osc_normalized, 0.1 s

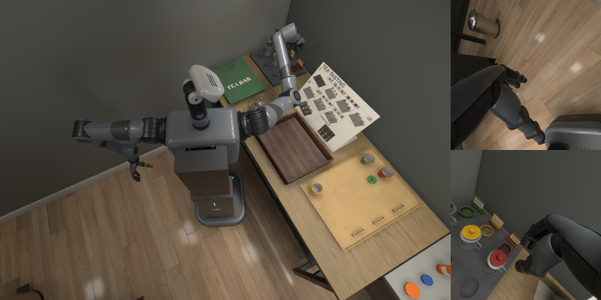R 672 -529 1067, 3 0 -100, 58 -81 2, 33, tips 16 22 124, 26 71 125, 6 71 124, -13 40 66. L 97 473 683, -15 -50 -85, 44 -80 40, 96, tips 17 13 122, 29 -106 123, 6 -107 125, -18 -107 121. Base. Camera -385 -95 2000, 42 1 -91, -5 -100 -4

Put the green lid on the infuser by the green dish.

[-0.136, -0.028, 0.051, -0.010, 0.007, -0.054, 0.31, 0.000, 0.000, 0.000, 0.000, 0.000, 0.000, 0.000, 0.000, 0.000, 0.000, 0.000, 0.000, 0.000, 0.000, 0.000, 0.000, 0.000, 0.000, -1.00, 0.000, 0.000, 0.000, 0.000, 0.000, 0.000, 0.000, 0.000, 0.000, 0.000, 0.000, 0.000, 0.000, 0.000, 0.000]
